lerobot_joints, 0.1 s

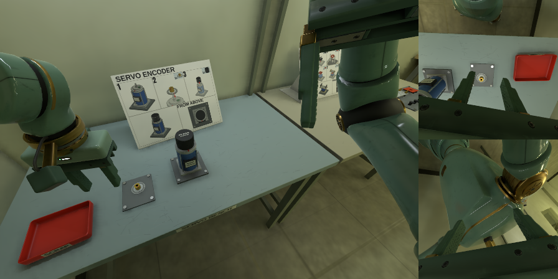R joints 88 27 -27 112 -80 148 109, 232 -167 1288, -72 27 -64, -55 -78 29, 90. L joints 111 47 -90 126 140 -113 116, 381 174 1057, 1 0 -100, 0 100 0, 48. Torso joints 315. Base. Camera 156 -15 1356, 71 -14 -69, -19 -98 0
{"right_j1.pos": 88.4, "right_j2.pos": 27.0, "right_j3.pos": -26.7, "right_j4.pos": 111.8, "right_j5.pos": -79.9, "right_j6.pos": 148.4, "right_j7.pos": 108.7, "right_grip.pos": 82, "left_j1.pos": 110.9, "left_j2.pos": 47.0, "left_j3.pos": -90.0, "left_j4.pos": 126.0, "left_j5.pos": 139.5, "left_j6.pos": -113.2, "left_j7.pos": 116.4, "left_grip.pos": 44, "t1.pos": 315.2, "forward.pos": 0.0, "left.pos": 0.0, "turn_left.pos": 0.0}

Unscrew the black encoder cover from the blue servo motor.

{"right_j1.pos": 91.4, "right_j2.pos": 29.9, "right_j3.pos": -38.1, "right_j4.pos": 107.2, "right_j5.pos": -90.1, "right_j6.pos": 146.6, "right_j7.pos": 112.8, "right_grip.pos": 82, "left_j1.pos": 110.9, "left_j2.pos": 47.1, "left_j3.pos": -90.0, "left_j4.pos": 125.9, "left_j5.pos": 139.6, "left_j6.pos": -113.2, "left_j7.pos": 116.4, "left_grip.pos": 44, "t1.pos": 315.0, "forward.pos": 0.1, "left.pos": -0.1, "turn_left.pos": 0.0}
